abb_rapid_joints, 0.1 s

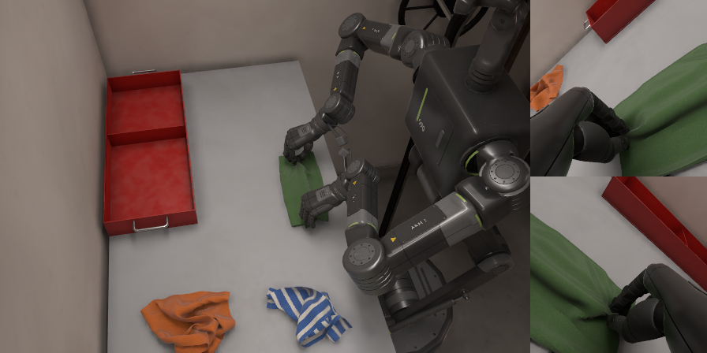R joints 25 65 -65 135 5 -67 76, 339 -224 17, 11 0 -99, 99 4 11, 0, tips 15 37 124, 21 50 126, 7 50 125, -13 47 122, -28 49 109. L joints 67 15 -108 118 19 -95 109, 341 -16 16, 9 0 -100, -100 3 -9, 0, tips 15 -39 125, 21 -53 126, 2 -48 125, -12 -47 122, -27 -49 109. Torso joints 359. Base. Camera 622 759 1234, -12 -61 -79, -98 18 0
T_ROB_R: MoveAbsJ [24.9,64.6,-64.9,134.8,4.8,-67.5,76.1], vmax, fine, tool0;
T_ROB_R: g_MoveTo 0.0;
T_ROB_R: Set_thumb [15.4,37.3,124.5];
T_ROB_R: Set_index [21.2,49.9,125.5];
T_ROB_R: Set_middle [7.3,50.3,125.3];
T_ROB_R: Set_ring [-12.8,47.4,121.7];
T_ROB_R: Set_little [-27.9,49.0,109.1];
T_ROB_L: MoveAbsJ [66.9,15.1,-107.8,118.4,18.5,-95.1,109.1], vmax, fine, tool0;
T_ROB_L: g_MoveTo 0.0;
T_ROB_L: Set_thumb [14.6,-39.2,124.9];
T_ROB_L: Set_index [21.1,-52.6,126.2];
T_ROB_L: Set_middle [2.2,-48.0,125.1];
T_ROB_L: Set_ring [-12.3,-46.8,121.9];
T_ROB_L: Set_little [-27.2,-49.2,109.0];
Set_torso [359.2];
Set_base [0.0,0.0,0.0];

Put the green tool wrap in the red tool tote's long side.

T_ROB_R: MoveAbsJ [25.0,64.6,-64.9,134.8,5.2,-67.6,75.9], vmax, fine, tool0;
T_ROB_R: Set_thumb [20.8,78.6,100.9];
T_ROB_R: Set_index [18.4,25.4,112.3];
T_ROB_R: Set_middle [5.1,39.6,119.5];
T_ROB_R: Set_ring [-12.8,47.6,121.7];
T_ROB_R: Set_little [-27.8,49.3,109.1];
T_ROB_L: MoveAbsJ [66.8,15.2,-107.8,118.3,18.7,-95.1,109.0], vmax, fine, tool0;
T_ROB_L: Set_thumb [20.8,-83.0,99.4];
T_ROB_L: Set_index [18.9,-28.0,113.5];
T_ROB_L: Set_middle [5.8,-35.6,118.4];
T_ROB_L: Set_ring [-12.3,-47.6,121.9];
T_ROB_L: Set_little [-27.1,-50.0,109.0];
Set_base [0.0,-0.1,0.0];
